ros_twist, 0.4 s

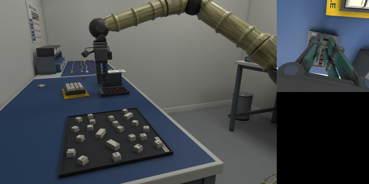R 845 -344 934, -1 1 -100, 22 -97 -1, 15. Camera 652 521 1129, 3 -96 -28, -100 -3 -1

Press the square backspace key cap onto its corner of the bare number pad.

twist: {linear: {x: 0.004, y: -0.067, z: -0.010}, angular: {x: 0.00, y: -0.01, z: 0.18}}
gripper: {position: 0.000}
